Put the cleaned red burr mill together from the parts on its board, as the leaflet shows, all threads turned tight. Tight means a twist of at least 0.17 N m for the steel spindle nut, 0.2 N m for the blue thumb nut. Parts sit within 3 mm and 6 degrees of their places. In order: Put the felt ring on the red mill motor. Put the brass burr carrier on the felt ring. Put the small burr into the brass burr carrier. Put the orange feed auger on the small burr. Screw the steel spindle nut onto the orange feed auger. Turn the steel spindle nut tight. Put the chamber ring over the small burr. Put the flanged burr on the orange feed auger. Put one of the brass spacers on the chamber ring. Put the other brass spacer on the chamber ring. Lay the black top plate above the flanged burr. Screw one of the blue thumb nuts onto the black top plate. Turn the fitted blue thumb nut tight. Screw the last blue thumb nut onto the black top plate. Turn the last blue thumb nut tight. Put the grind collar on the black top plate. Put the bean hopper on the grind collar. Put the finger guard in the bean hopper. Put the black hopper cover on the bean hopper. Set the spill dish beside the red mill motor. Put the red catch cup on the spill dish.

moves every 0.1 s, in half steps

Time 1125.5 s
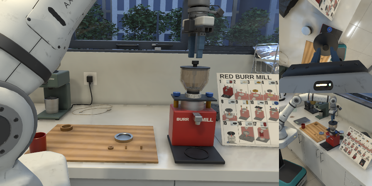C512 R549505431500600501542500409035e490445360

R450472504504476492540
R433492505507468489540
R424506504507466489535
R421516507507466489500
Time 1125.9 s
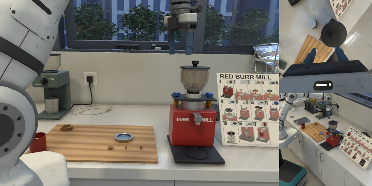C512 R534505432507600506562500422071e479437354

R418524509508466491500
R418526506509466493500
R421526507509466493500
R422526508511466491500
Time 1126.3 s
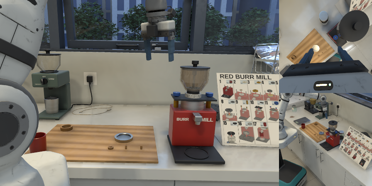C512 R517511434511598515580500441084e468431347

R422528508512466493500
R425532506511466494500
R434538507511466494500
R445548508512468496500
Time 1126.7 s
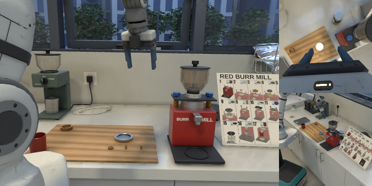C512 R501518435511596527593499463084e462428341

R457558506513466497500
R470568504512466498500
R478576505512466498500
R481582505513466500500
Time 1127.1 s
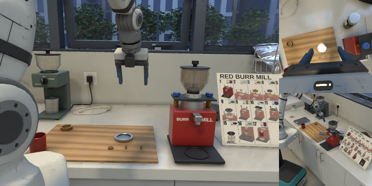C512 R495534436504593537599500488084e462429343

R483582504514466499500
R484580502514466499500
R484580502513466500500
R483580504511466501500
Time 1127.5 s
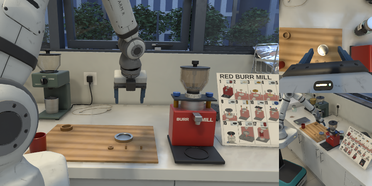C512 R491552437493589546599500514084e467433351

R481580502511466501500
R483578501512466503500
R483578501514466504500
R484570502512470503500
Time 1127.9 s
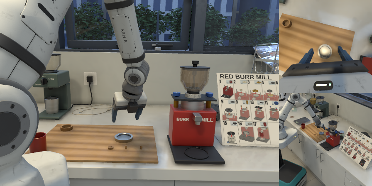C512 R487569438479584550593501537084e475441363

R487556503510476503500
R490532500507484502500
hold
hold
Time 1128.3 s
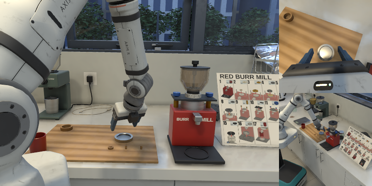C512 R486575438474582551589500546084e480446368

hold
R498526501
R496548501
R497548502
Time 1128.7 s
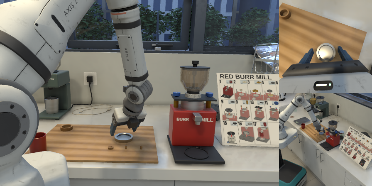C512 R485582438473582551589500546084e481450372

R500532500
R499516498
hold
hold
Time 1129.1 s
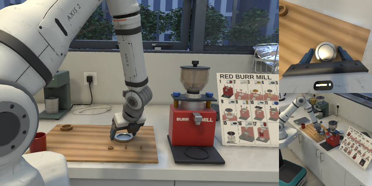C512 R485585438474582551589500546084e482453374

R500500500497500500477
hold
R500500500500500500500
hold
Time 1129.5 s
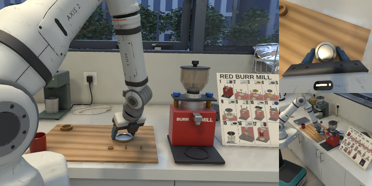C512 R485585438474582551589500546073e482453375

hold
hold
R500498500
R500488500
R500476500
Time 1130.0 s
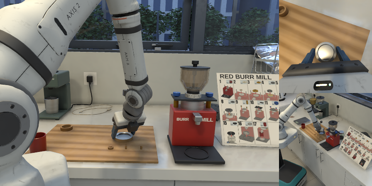C512 R485583438474582551589500546072e482452374

R500466500
R500462500
R500474500
hold
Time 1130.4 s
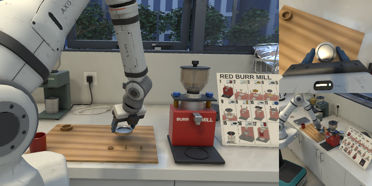C512 R485577438474582551589500546072e480448370

hold
R500468500500504500500
R500434500500508500500
R502406499500510500500
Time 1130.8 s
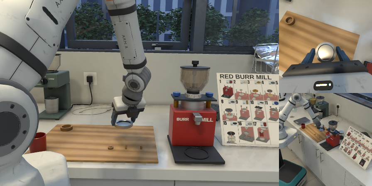C512 R485568438476582552591500542072e477443365

R501394502500512500500
R501388502500512500500
R504386499500512500500
R519396492501514502500
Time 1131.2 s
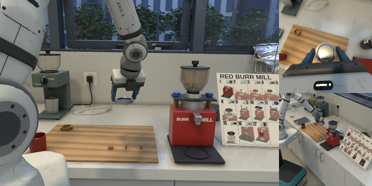C512 R486544438481582554594500534072e468432350

R539412482501516502500
R568448466500514500500
R591482453500512500500
R600500446500512500500
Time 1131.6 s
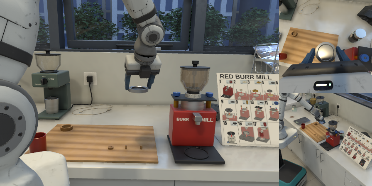C512 R502535430486582556597501524072e467428339

R600502443500512500500
R598500440499512498500
R598500437499514498500
R596500434500514500500
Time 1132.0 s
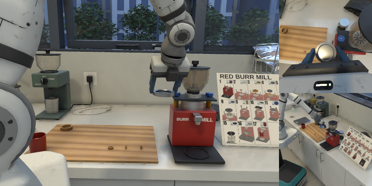C512 R523535416491582557599500515072e474429335

R592502432500514500500
R589502429499514498500
R588504427499514498500
R579516432500514500500
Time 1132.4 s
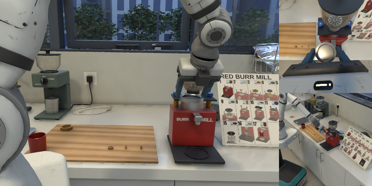C512 R542535401497582558600500504072e480430331

R567538439500516500500
R540572463499516498500
R516600488499514498500
R503614500499514498500
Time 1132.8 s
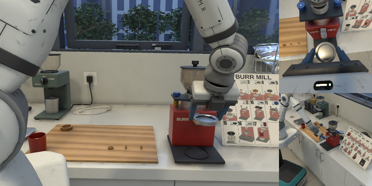C512 R550553394504582558600500493072e491434332

R500614503500512500500
R499602508500512500500
R499588521500510500500
R499566537499506498500
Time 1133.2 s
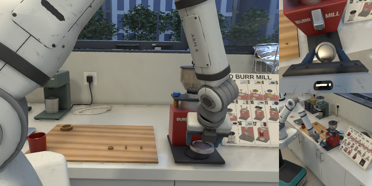C512 R550574398508582557599500485072e504444341

R499544547
R499528550
R499518547
R500510528
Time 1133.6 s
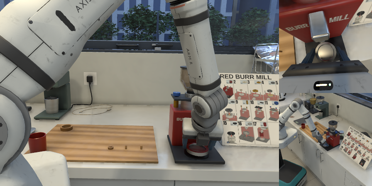C512 R550580408509582556599500485072e507451349

hold
hold
hold
hold
R498504501
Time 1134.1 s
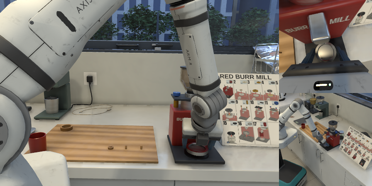C512 R550580408509582557599500485072e507451350

R500510503501500502500
R500514503
R500512500
R500506500
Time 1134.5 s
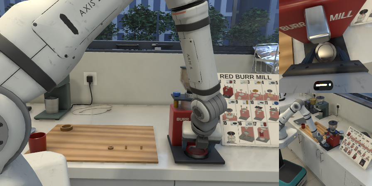C512 R550583409508582557599500485072e509453351

hold
hold
R500500500500500500510
R500500500500500500509
hold
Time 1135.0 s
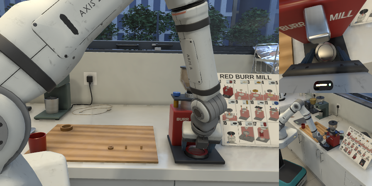C512 R550583409508582557599500485079e509453351

hold
hold
hold
R498484481
R499468460
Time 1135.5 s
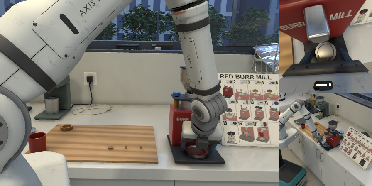C512 R550582407508582557599500485081e508452350

R501450440
R496444434500498500485
R473446450498490501500
R446454474497482500500
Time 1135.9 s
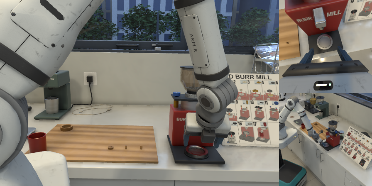C512 R547571395507582557599500488077e502443340

R418466506497476500500
R400476529498470501500
R395482538498466501500
R395484538497466500500
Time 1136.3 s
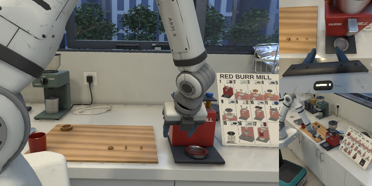C512 R527565399495583556600500509066e491437340

R398488535497464500500
R401492533498464501500
R401494533500466500500
R395496532500468500500
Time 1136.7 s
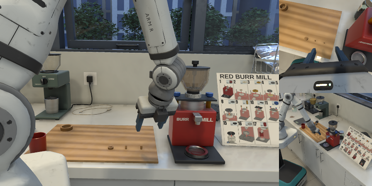C512 R506563406481584552594500534066e482434344

R390496532498468501500
R390496529498468501500
R389494524500466500500
R388494520499464498500
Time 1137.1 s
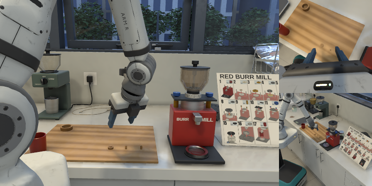C512 R482562413470584545583500556066e473433348

R389496514499464498500
R392496509500464500500
R396496504498462501500
R399496499497462500500
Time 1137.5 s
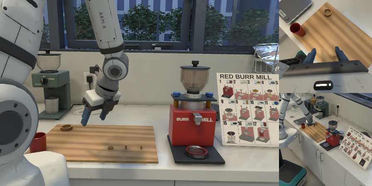C512 R458561415460585534564500577066e464432351

R408496494499464498500
R416496490500464500500
R410500487500464500500
R399506486500464500500
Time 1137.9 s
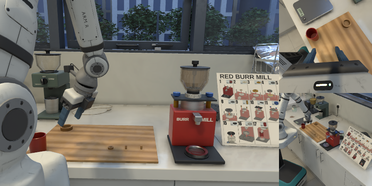C512 R439561413453586521541500591066e457432353

R391508485500468500500
R394508485500472500500
R410506487500476500500
R434504491500480500500
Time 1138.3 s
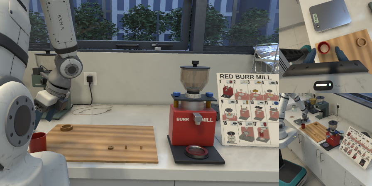C512 R417563410451587510520500598066e447433356

R465502495
hold
R500498500500500500500
hold
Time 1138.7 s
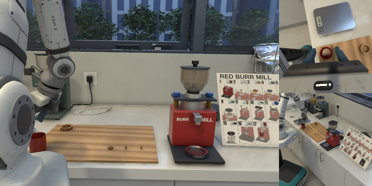C512 R412563409451587508515500599066e445433356

hold
R504522499
R509546498
R507556499
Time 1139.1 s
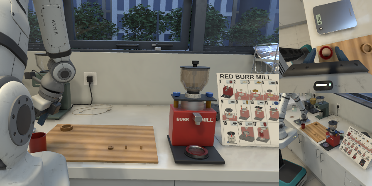C512 R413568409451587508515500599066e445436361

R503554498
R500544497
R500530500
R500514500
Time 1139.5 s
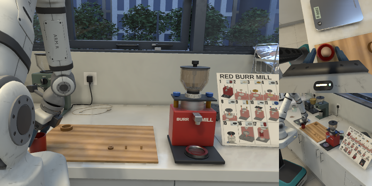C512 R413577409451587508515500599066e445441369

hold
hold
R500500500500500500477
hold
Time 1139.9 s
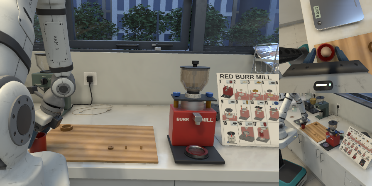C512 R413578409451587508515500599062e445441369

hold
hold
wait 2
R500498500
R500488500
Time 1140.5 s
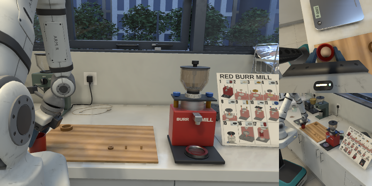C512 R413578409451587508515500599054e445441369

R500476500
R500466500
R500462500
R500474500
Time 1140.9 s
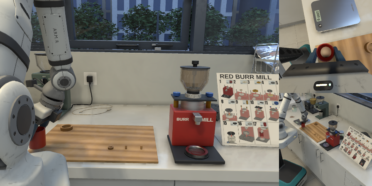C512 R413571409451587508515500599054e445437364

hold
R500500500498500501500
hold
hold
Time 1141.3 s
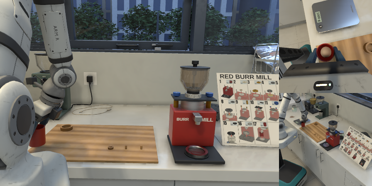C512 R413570409450586507515500599054e445437363

R527486504500510500500
R556472509500518500500
R580460510500524500500
R592456513500526500500
